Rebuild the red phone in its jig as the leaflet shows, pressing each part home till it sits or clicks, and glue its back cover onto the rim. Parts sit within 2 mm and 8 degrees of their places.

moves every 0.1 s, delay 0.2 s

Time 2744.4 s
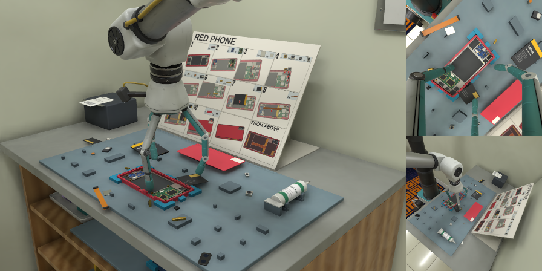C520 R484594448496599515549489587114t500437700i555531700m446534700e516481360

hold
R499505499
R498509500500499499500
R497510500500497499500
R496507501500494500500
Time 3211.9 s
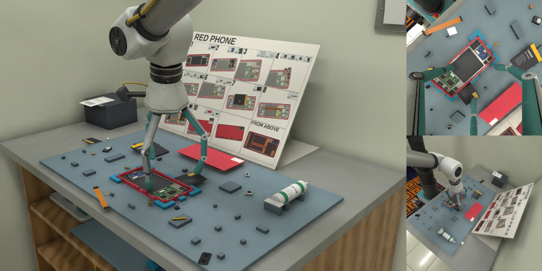C520 R483594448495599515545488589114t500436700i555531700m445530700e517476364

R497511501499497500500
R495510501499494501500m500501500
Rt500501500
R497510500500496502500m502502501
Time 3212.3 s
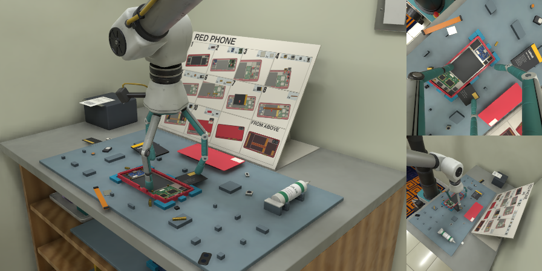C520 R483595449496599514543489589116t500435700i555531700m443531699e517476365

R498510499m504503501
hold
Rm504502502
Rm504502502
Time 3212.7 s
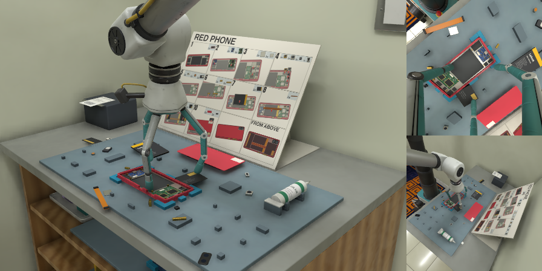C520 R483595449496599513540490591116t500436699i555531700m442532698e516476367

Rm504501502
hold
Rm504500502
hold
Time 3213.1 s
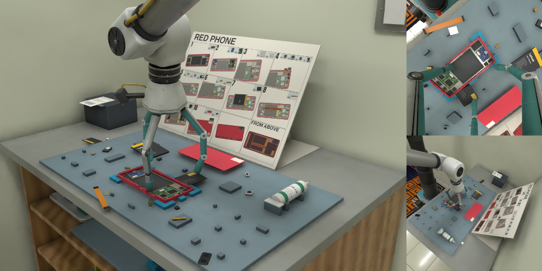C520 R483595449496599513540489591116t500435699i555531700m444533699e516476366

hold
Rm503499502
Rt500501501m502499502
Rt500502501m502499502
Rm502498502
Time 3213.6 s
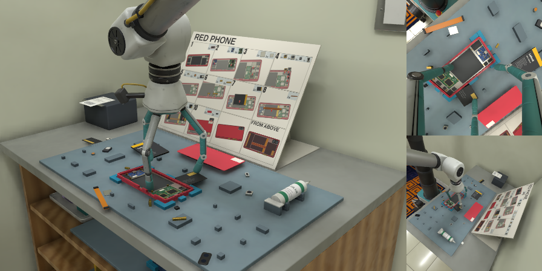C520 R483595449496599513540489591115t500435699i555531700m446533699e516476366

Rm501498502
hold
Rm501498501
R499505497501502502500t500502500
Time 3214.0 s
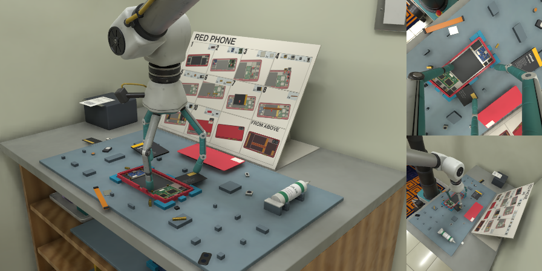C520 R483595449496599513540489591115t500436700i555531700m446533700e517476367

R500500496501505501500m500498501
R500498496501506501500
R500498497501504501500
Rt500499500m498498500
Rm498499499
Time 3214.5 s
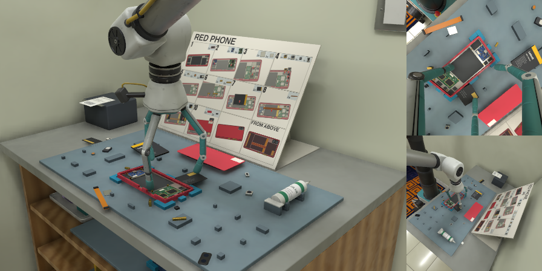C520 R483594449496599514543489590113t500437700i555531700m446532701e517476365

hold
R498501499
R498502499
R498506499
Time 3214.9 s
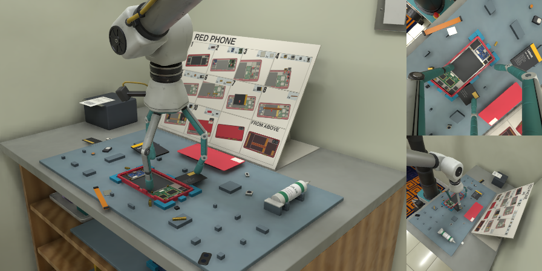C520 R483594448496599515545489589114t500436700i555531700m445531700e517476364

R498510499500499500500m499501500
R497511500500497501500
R495511501499494501500m499501500
hold
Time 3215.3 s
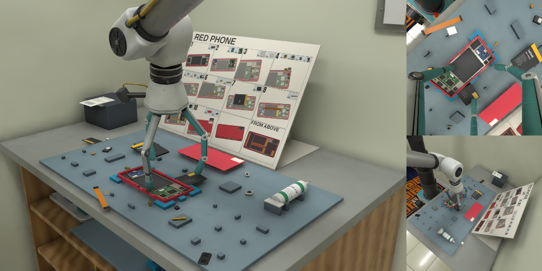C520 R483595448496599515544489589114t500436700i555531700m445531699e517476364

R496510500500496502500m501502501
R498510499
Rm503503502
Rm503503502
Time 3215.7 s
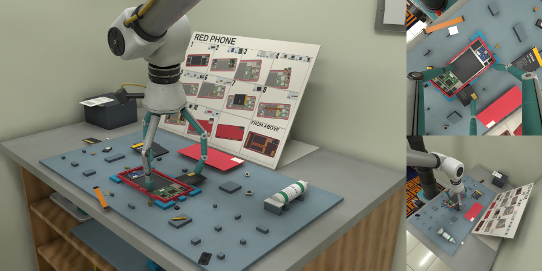C520 R483595449496599513540489591116t500436699i555531700m442530698e516476366

Rm504503502
Rm504503502
hold
Rm503502502
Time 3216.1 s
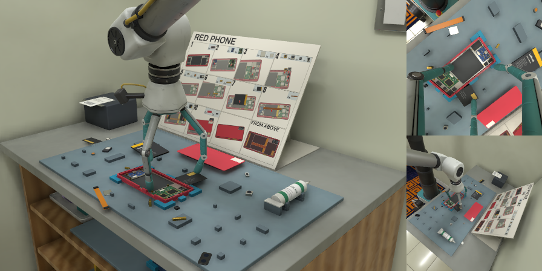C520 R483595449496599513540489591116t500436699i555531700m443532698e516476366

hold
Rm503501502
hold
Rt500500501
Rm502500502
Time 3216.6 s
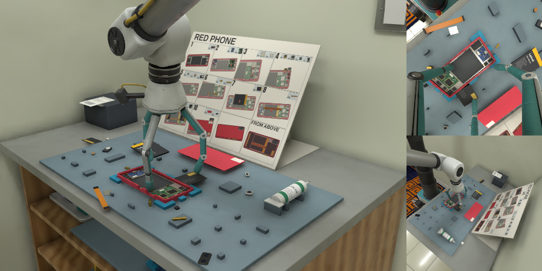C520 R483595449496599514540489591116t500436699i555531700m445533699e516476366

Rm502499502
hold
Rm501499501
R498510498500500502500t500501500
R499505497501503502500m501498501
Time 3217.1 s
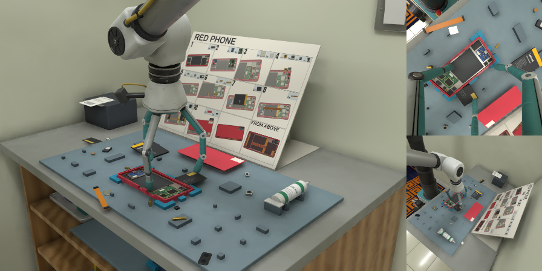C520 R483595449496599514540489591115t500435700i555531700m445534700e516476366

R500499496501505502500m500498501e501497495
R500498496501505502500
R499498497501503501500m498497500
Rm498497500
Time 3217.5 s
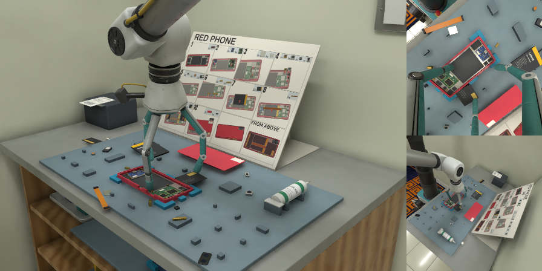C520 R483595449496599514542489590114t500436700i555531700m447534700e517476365

hold
Rm499499500
hold
R498504499
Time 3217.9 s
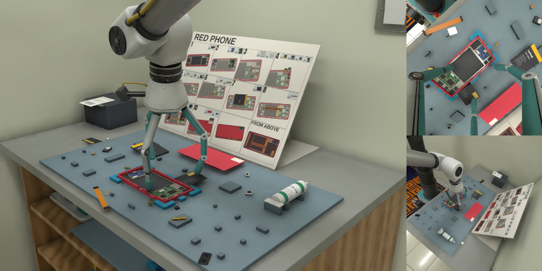C520 R483594448496599515544489589114t500436700i555531700m445531700e517475364

R498508499m499501499
R498511500500499501500
R496511500499496501500
R496511501499494502500m499501501
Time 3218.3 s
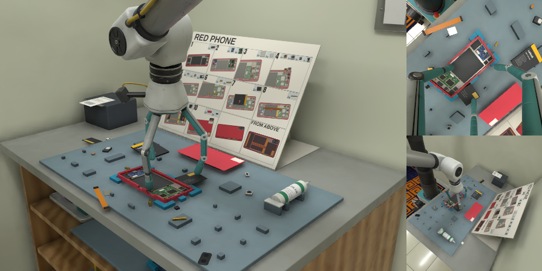C520 R483594448496599515544489589114t500436700i555531700m445531700e517476364

Rm500502501
hold
R498510499501499502500m503504502
hold
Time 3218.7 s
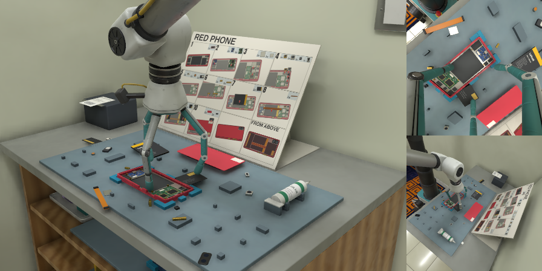C520 R483595449496599513540490591116t500436699i555531700m442529698e516476366

Rm503503502
Rm503503503
Rm504503503
hold
